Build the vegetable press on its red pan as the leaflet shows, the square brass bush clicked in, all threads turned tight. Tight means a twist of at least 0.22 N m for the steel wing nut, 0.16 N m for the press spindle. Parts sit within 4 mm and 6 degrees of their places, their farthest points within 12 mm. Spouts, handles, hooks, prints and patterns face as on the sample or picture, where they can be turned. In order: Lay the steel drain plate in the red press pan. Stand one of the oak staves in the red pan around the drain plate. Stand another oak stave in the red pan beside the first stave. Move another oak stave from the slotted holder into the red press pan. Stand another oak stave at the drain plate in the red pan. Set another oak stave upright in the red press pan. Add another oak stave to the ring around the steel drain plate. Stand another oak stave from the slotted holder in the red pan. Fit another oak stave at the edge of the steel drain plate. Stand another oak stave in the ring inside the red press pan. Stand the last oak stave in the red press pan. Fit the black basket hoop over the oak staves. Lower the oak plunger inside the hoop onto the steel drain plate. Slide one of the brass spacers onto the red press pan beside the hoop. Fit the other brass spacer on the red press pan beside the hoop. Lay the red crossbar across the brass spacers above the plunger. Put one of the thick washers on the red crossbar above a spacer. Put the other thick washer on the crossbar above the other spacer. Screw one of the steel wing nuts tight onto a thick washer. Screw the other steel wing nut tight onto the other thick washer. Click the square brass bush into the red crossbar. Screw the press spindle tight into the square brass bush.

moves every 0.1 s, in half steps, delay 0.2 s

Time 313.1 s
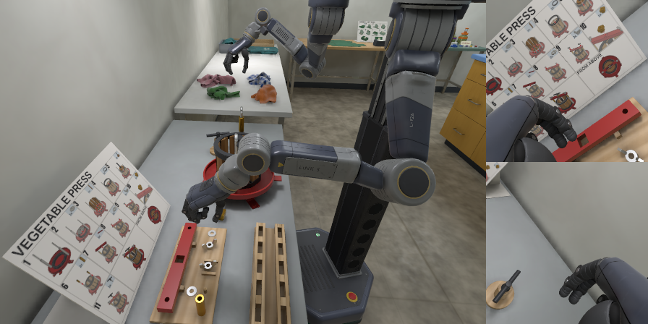C534 R494579549500600500405500469046t515516624i524577625m507577625r490540566l478539560e579574554 L478627363500600500600500492029t515475624i523431625m507431625r490460566l478461560e581583353

L501546415e490486482
L499538425e486486488
L499532437e482488491
L500528450e484490492
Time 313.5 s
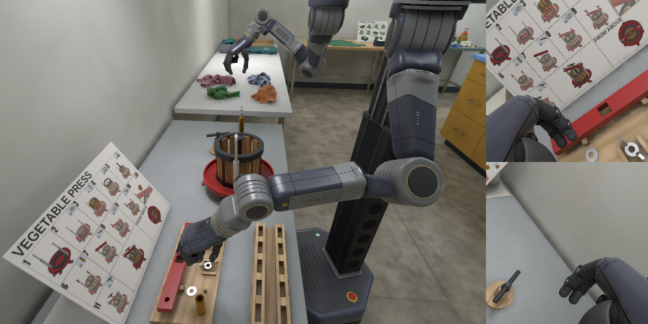C534 R494579549500600500405500469046t515516624i524577625m507577625r490540566l478539560e579574554 L478637345500600501600500493029t515475624i523431625m507431625r490460566l478461560e580580350

L500522460e484492495
L502516472e488494497
L501510484e491496499
L501504491
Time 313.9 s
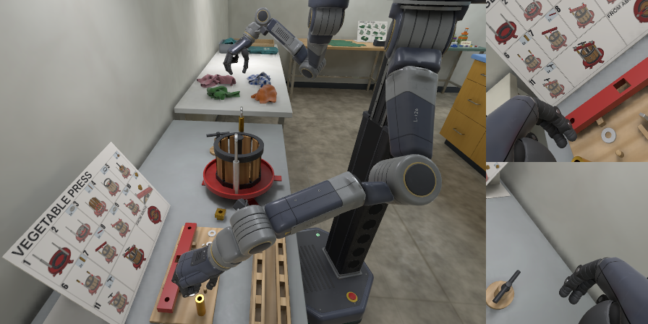C534 R494579549500600500405500469046t515516624i524577625m507577625r490540566l478539560e579574554 L477644334500600500600500493029t515475624i523431625m507431625r490460566l478461560e577578348

hold
hold
hold
L502500501500498500500
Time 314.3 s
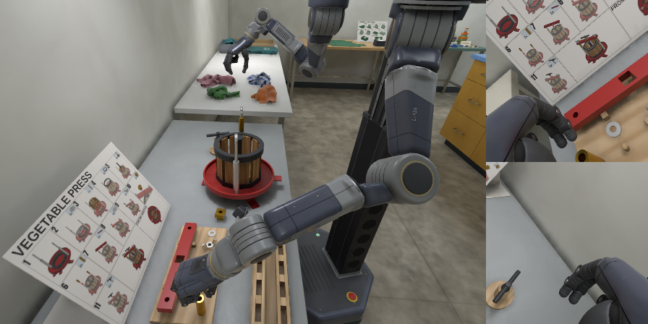C534 R494579549500600500405500469046t515516624i524577625m507577625r490540566l478539560e579574554 L477645331500600500600500493029t515475624i523431625m507431625r490460566l478461560e575577348

L502502501
L503516502
L503530499
L502536501
L502532501t500496500i500504500m500503500
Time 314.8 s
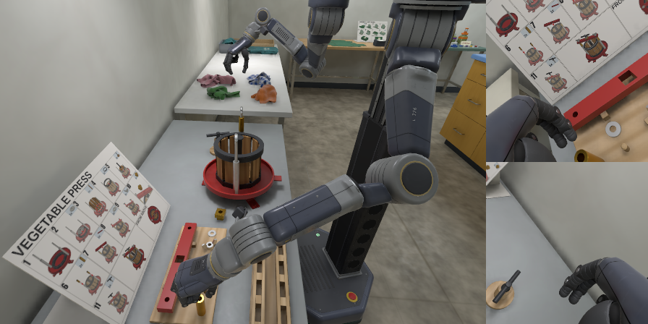C534 R494579549500600500405500469046t515516624i524577625m507577625r490540566l478539560e579574554 L477647331500600500600500494029t515475624i523431625m507431625r490460566l478461560e575578348

L503520499m500504500
L503508499t500496500i500504500
Lt500496500i500505500m500504500
L502500501t500496500m500504500
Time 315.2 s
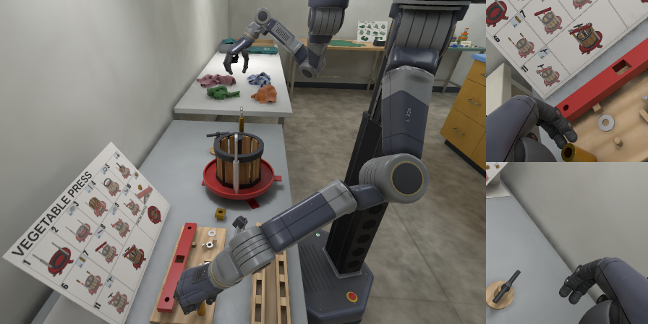C534 R494579549500600500405500469046t515516624i524577625m507577625r490540566l478539560e579574554 L477653331500600500600500494024t515473624i523434625m507434625r490460566l478461560e573579350

Li500505500m500504500
L502502501t500499500i500501500m500504500
Lm499500500
Lt500493498i500503499m500501499r500500499l501499499
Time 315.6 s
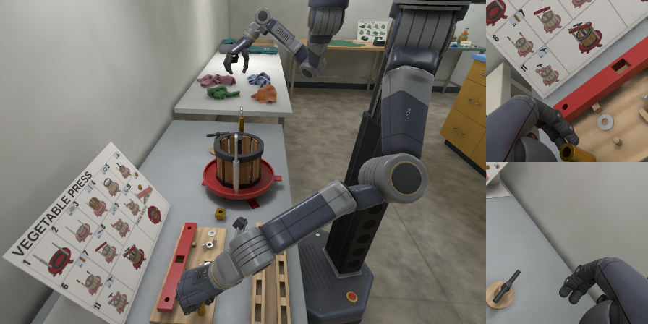C534 R494579549500600500405500469046t515516624i524577625m507577625r490540566l478539560e579574554 L477654331500600500600500494016t515469624i524439626m507438625r490460566l478461560e573579350

Lt501488496i499506498m500503498r500500497l501500497
Lt501485496i499507498m500506498
Lt501487496r500500497l501500497
Li499507498m499507498r500500497l501500497
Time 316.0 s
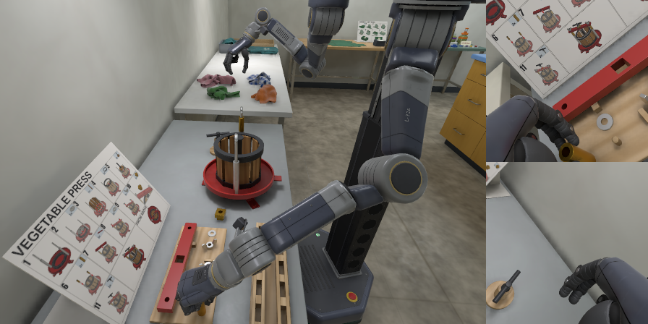C534 R494579549500600500405500469046t515516624i524577625m507577625r490540566l478539560e579574554 L477654331500600500600500494014t515467624i524439625m506438625r490460564l479461558e573579351

L500498500
L499498502m500507497r500500497l500500498
Lr500499497l500500498
L502498501
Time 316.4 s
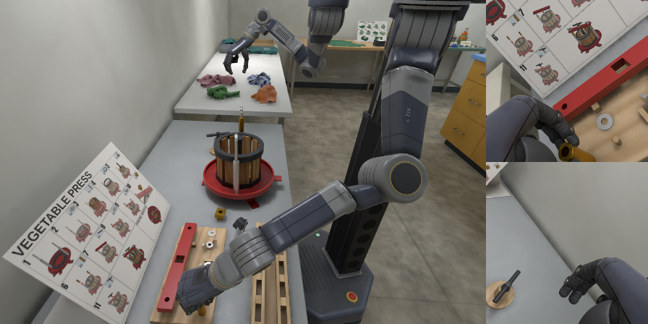C534 R494579549500600500405500469046t515516624i524577625m507577625r490540566l478539560e579574554 L477654331500600500600500494013t515467624i524440625m506439625r490460561l479461555e572579351

Lr500499498l500499498
hold
L503488499
L503472499r500499499l500499499
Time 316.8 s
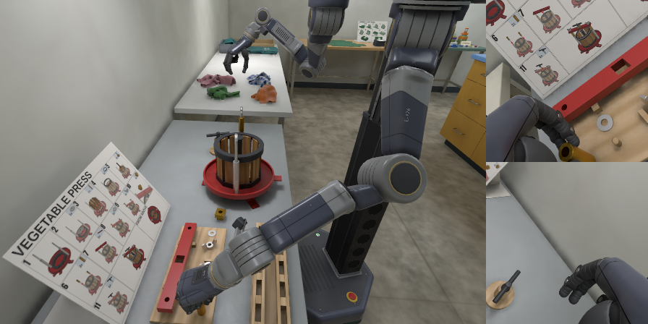C534 R494579549500600500405500469046t515516624i524577625m507577625r490540566l478539560e579574554 L477654332500600500600500494013t515467624i524440625m507439625r490459558l479460553e572579351

L503464502
L503466509
L507466526t502487496r499499499l500499499e519498493
L510456543
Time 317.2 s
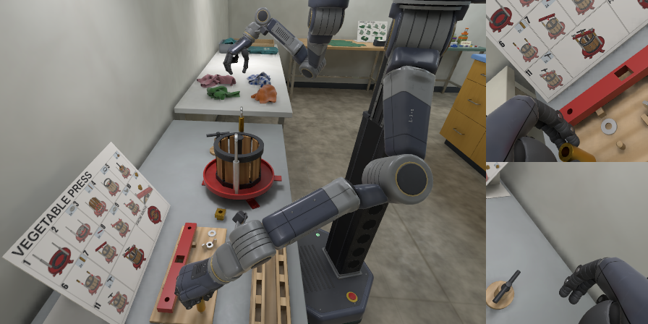C534 R494579549500600500405500469046t515516624i524577625m507577625r490540566l478539560e579574554 L477649332500600500600500494013t515467624i524440625m507439625r490459557l478459552e574579350

L514442559
L518430571
L520426578
L519424580
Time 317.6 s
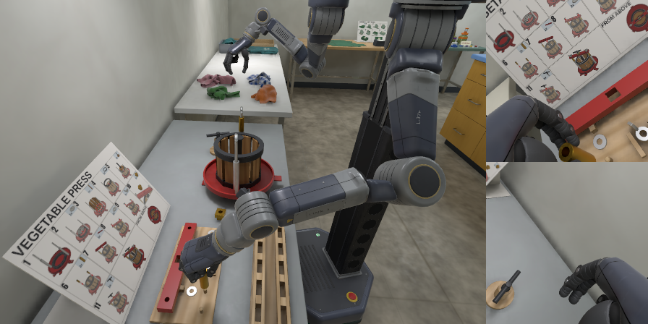C534 R494579549500600500405500469046t515516624i524577625m507577625r490540566l478539560e579574554 L479638342500600500600500494013t516467624i524440625m507439625r490458556l478458551e581580349

L519424580
L520426578e505504503
L523426578
L529426576
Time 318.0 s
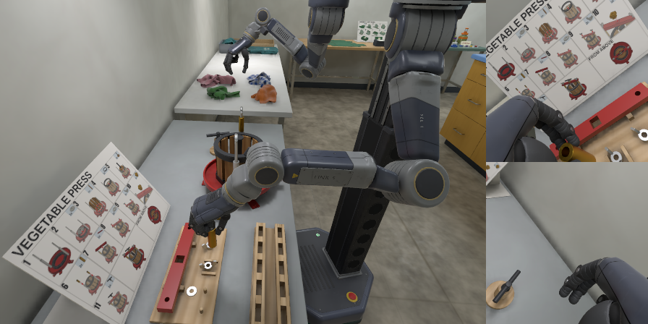C534 R494579549500600500405500469046t515516624i524577625m507577625r490540566l478539560e579574554 L483622359499600500600501494013t516467624i524440625m507439625r490458556l478458551e586583353

L530426578
L531430580
L530434582e470492495
L525438586
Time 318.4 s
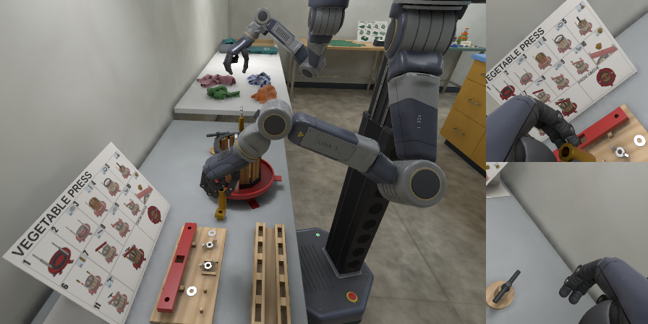C534 R494579549500600500405500469046t515516624i524577625m507577625r490540566l478539560e579574554 L489606376499600500600501494013t516467624i524440625m507439625r490458556l478458551e585584354

L520444590
L515446594
L512448594
L509450595e403470513
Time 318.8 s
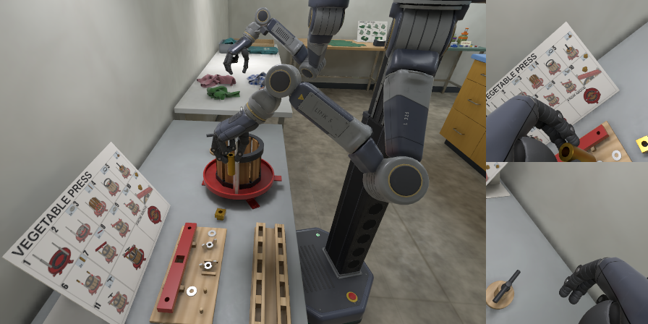C534 R494579549500600500405500469046t515516624i524577625m507577625r490540566l478539560e579574554 L494592398500600500600500494013t516467624i524440625m507439625r490458556l478458551e572581354

L507452591e402464522
L507456584e410466532
L506462574
L504470563500502500500
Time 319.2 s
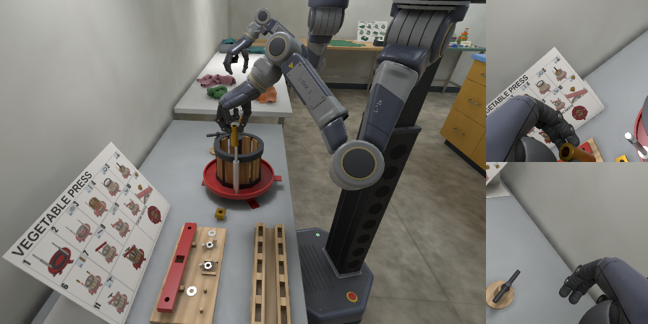C534 R494579549500600500405500469046t515516624i524577625m507577625r490540566l478539560e579574554 L495583416500600500600500494013t516467624i524440625m507439625r490458556l478458551e557576357

L504476548
L502486533500500500500
L503498517
L504508505
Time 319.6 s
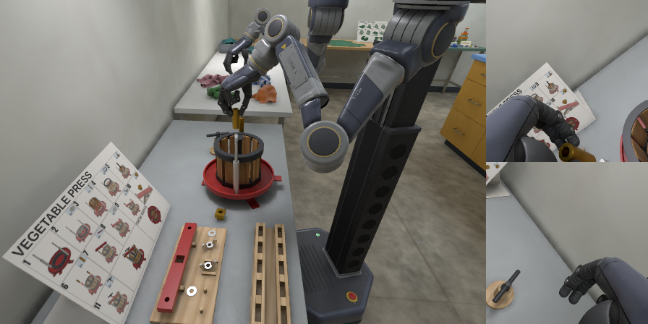C534 R494579549500600500405500469046t515516624i524577625m507577625r490540566l478539560e579574554 L495577429500600500600500493013t516467624i524440625m507439625r490458556l478458551e542571365

L503510499
L502506497
hold
hold
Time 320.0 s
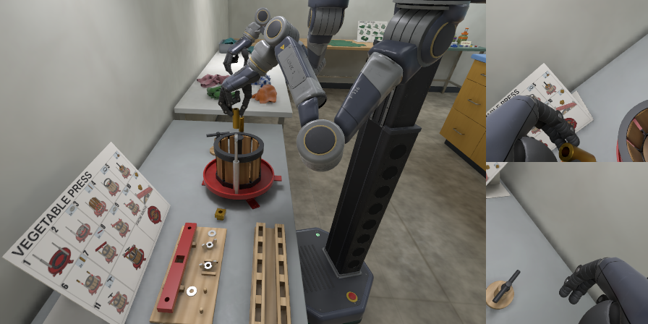C534 R494579549500600500405500469046t515516624i524577625m507577625r490540566l478539560e579574554 L495579430500600500600500494013t516467624i524440625m507439625r490458556l478458551e541571367

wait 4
L504498498
hold
hold
L504500498501500503500
L504502498501500506500
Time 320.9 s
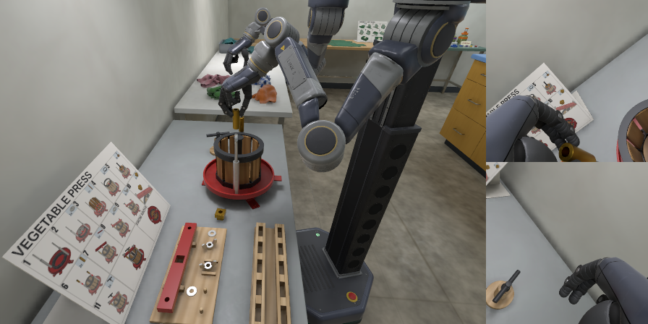C534 R494579549500600500405500469046t515516624i524577625m507577625r490540566l478539560e579574554 L496579430500600500600500494013t516467624i524440625m507439625r490458556l478458551e542571366

L504506498
L504508498
L502512497
L501516498
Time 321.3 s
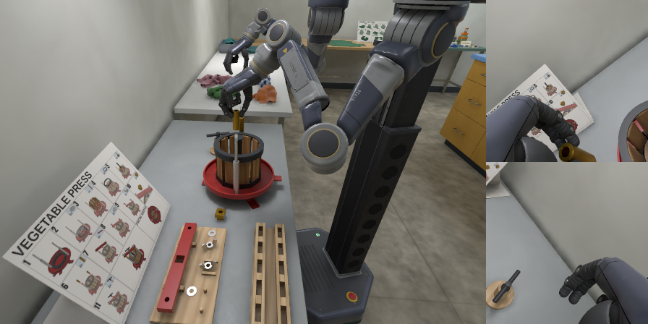C534 R494579549500600500405500469046t515516624i524577625m507577625r490540566l478539560e579574554 L496580430498600500600502494013t516467624i524440625m507439625r490458556l478458551e544573366

L503516499
L504514498
L504514498
L504514498e507502493
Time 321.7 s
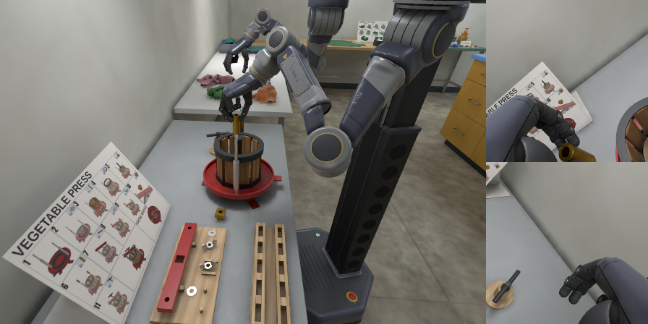C534 R494579549500600500405500469046t515516624i524577625m507577625r490540566l478539560e579574554 L496583430498600500600502494013t516467624i524440625m507439625r490458556l478458551e546574366

Le503498495
L501500498
hold
Lt501488497r500499500
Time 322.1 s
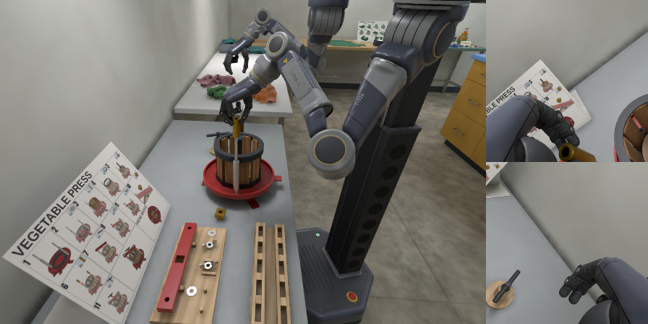C534 R494579549500600500405500469046t515516624i524577625m507577625r490540566l478539560e579574554 L496586430498600500600502494013t516467624i524440625m507439625r490458556l478458551e548575365

L504500498
L504516498
L503534499
L503550499
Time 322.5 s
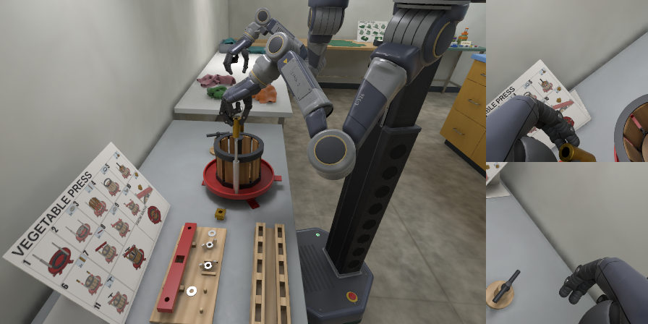C534 R494579549500600500405500469046t515516624i524577625m507577625r490540566l478539560e579574554 L496586430497600500600503494013t516468624i524440625m507439625r490457556l478458551e548575365

L502560497
L502564497e539522495
L503562499e537518495
L503552499e532516499
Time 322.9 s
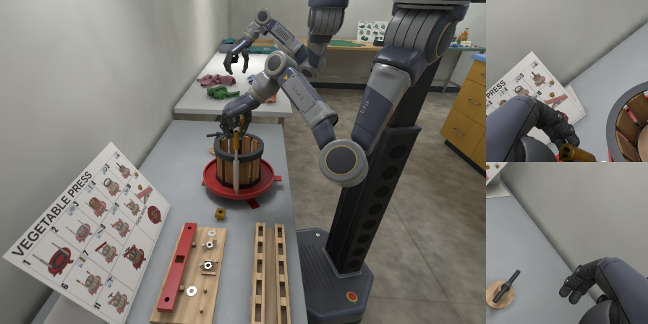C534 R494579549500600500405500469046t515516624i524577625m507577625r490540566l478539560e579574554 L496598430498600500600502494013t516468624i524440625m507439625r490457556l478458551e555580365

L504540498
L502522497
hold
L503498499
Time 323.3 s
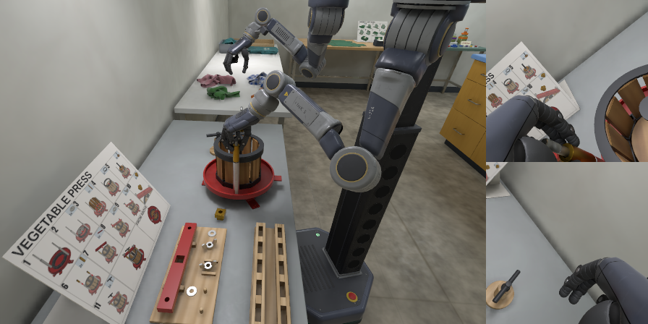C534 R494579549500600500405500469046t515516624i524577625m507577625r490540566l478539560e579574554 L496609430498600500600502494013t516468624i524440625m507439625r490457556l478458551e562584364

L503498499
Lt501491497i499505498m500505497
Lt500497499i500502499m500502499
Lt500501500i500499500m500499500
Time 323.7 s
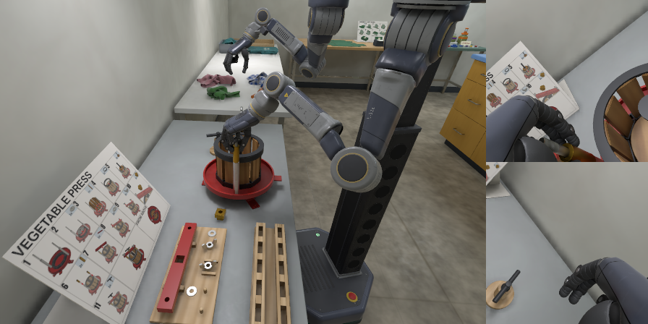C534 R494579549500600500405500469046t515516624i524577625m507577625r490540566l478539560e579574554 L496609430498600500600502494013t516468624i524440625m507439625r490457556l478458551e562584364

L502496497t500502500i500497500m500498500
L502494497t500503500i500496500m500496500
Lt500504500i500496500m500496500
L503494499t500505500i500494500m500494500r500501502l500501504
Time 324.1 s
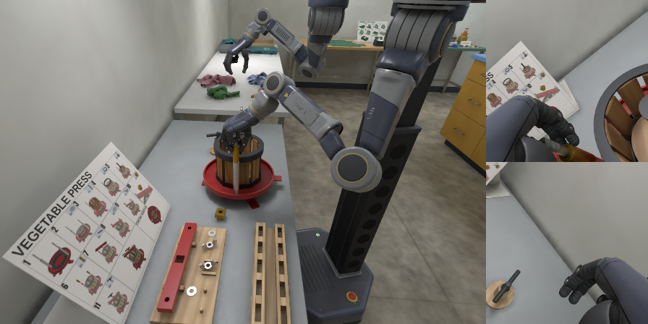C534 R494579549500600500405500469046t515516624i524577625m507577625r490540566l478539560e579574554 L496609430498600500600502494017t515470624i524438625m507437625r490457556l478458551e562584364

L503480499m500496500r500502506l500501503
L503464499r500501504l501502506
L503454499l501501503
L503450499r500502504l500500503
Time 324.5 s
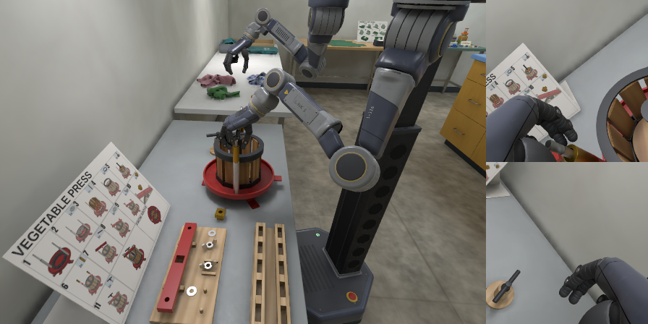C534 R494579549500600500405500469046t515516624i524577625m507577625r490540566l478539560e579574554 L496606430498600500600502494028t515475624i524432625m507431625r490459560l478459554e561584364

L503450499l500500502e463478497
L502454497t500505500i500495500m499496500
L502468489t500509500i500491500m499491500r500500502
L501482477l501500501
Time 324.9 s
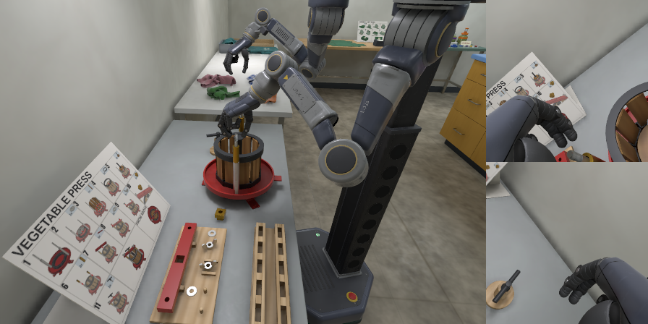C534 R494579549500600500405500469046t515516624i524577625m507577625r490540566l478539560e579574554 L496595430498600500600502494029t515475624i524432625m507431625r490461564l478460558e555580364

L496490452498500499500r500499501
L489496430r500499501
L477516418501500498500l500501501
L470538415e558508466
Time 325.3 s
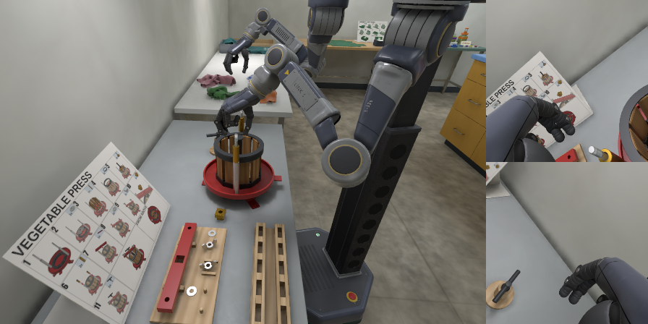C534 R494579549500600500405500469046t515516624i524577625m507577625r490540566l478539560e579574554 L495592423498600499600502493046t515483624i524423625m506422625r490460566l479460559e555579362

L465554419
L463560425
L461566431500500500500
L459568435
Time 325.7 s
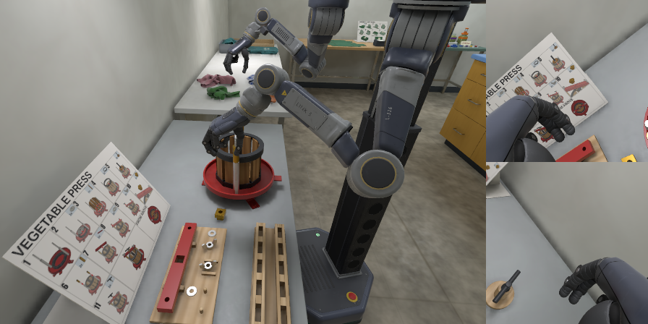C534 R494579549500600500405500469046t515516624i524577625m507577625r490540566l478539560e579574554 L487601405499600500600501494047t515484624i524423625m506422625r490460566l478461560e566580355

L458570436e514498493
L459570435
L459570435
L460570438
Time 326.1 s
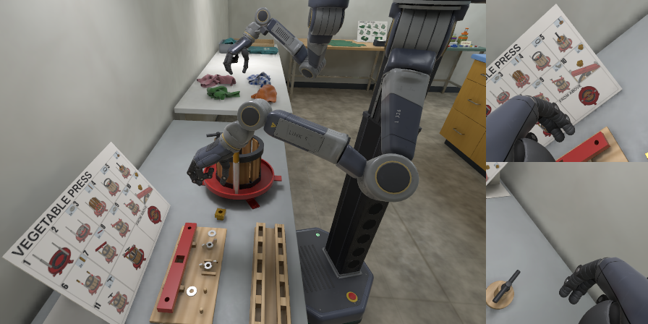C534 R494579549500600500405500469046t515516624i524577625m507577625r490540566l478539560e579574554 L478616391500600500600500493047t515484624i524423625m506422625r490460566l478461560e572581354

L460570438500500500500
L460568440
L463564444
L466560449e468484498
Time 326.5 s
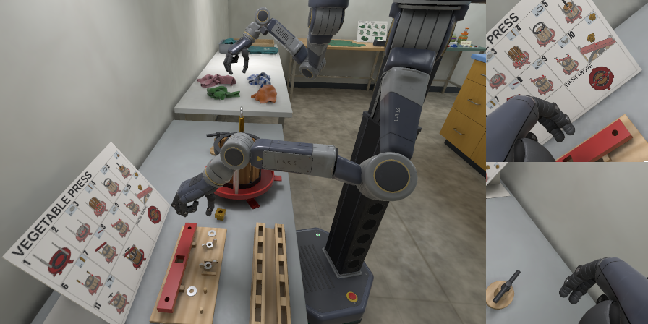C534 R494579549500600500405500469046t515516624i524577625m507577625r490540566l478539560e579574554 L469632377500600500600500493047t515484624i524423625m506422625r490460566l478461560e571580353

L471552457e467484500
L477546463e468488505
L483538472e471492507
L487530480
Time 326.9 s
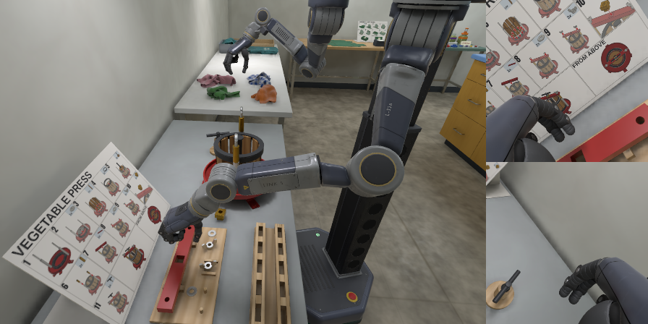C534 R494579549500600500405500469046t515516624i524577625m507577625r490540566l478539560e579574554 L461645367500600500600500493047t515484624i524423625m506422625r490460566l478461560e564577353

L492522487
L496514492
hold
L501500498
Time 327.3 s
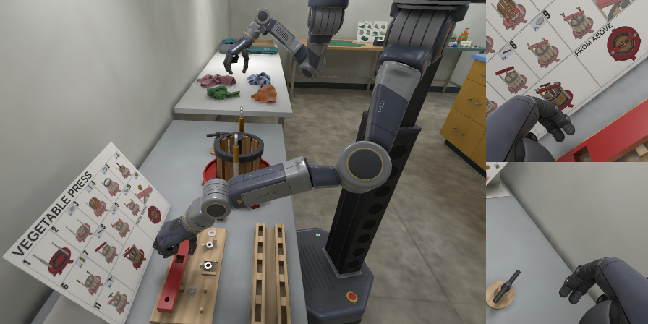C534 R494579549500600500405500469046t515516624i524577625m507577625r490540566l478539560e579574554 L458651363500600500600500493047t515484624i524423625m506422625r490460566l478461560e559576354

hold
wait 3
L503498502
hold
L502500501
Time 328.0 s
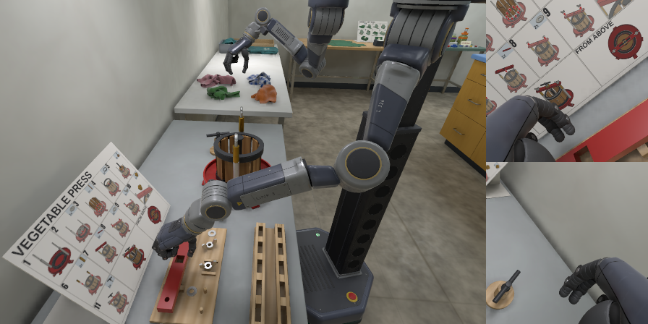C534 R494579549500600500405500469046t515516624i524577625m507577625r490540566l478539560e579574554 L458651362500600500600500493047t515484624i524423625m506422625r490460566l478461560e558576355

hold
hold
L503498499
L503508499
L503524499
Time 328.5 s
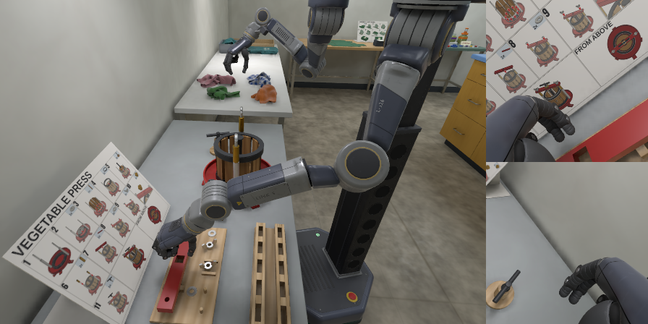C534 R494579549500600500405500469046t515516624i524577625m507577625r490540566l478539560e579574554 L458652363500600500600500493047t515484624i524423625m506422625r490460566l478461560e558576355

L502534501
L500538500
L500528500t500495500i500505500m500504500
L503514499
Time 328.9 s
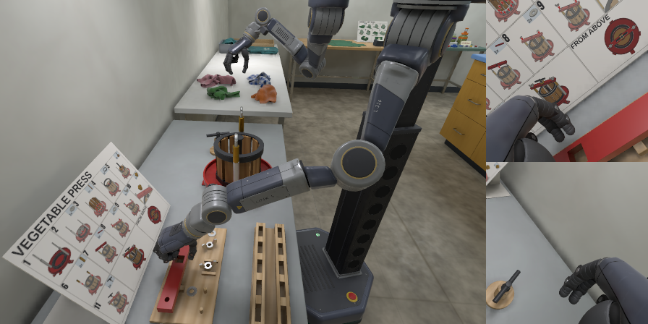C534 R494579549500600500405500469046t515516624i524577625m507577625r490540566l478539560e579574554 L458656363500600500600500493047t515484624i524423625m506422625r490460566l478461560e556576357

L503504499t500495500
Lt500496500i500504500m500504500
L503500499t500496500i500504500m500504500
Lt500496500i500504500
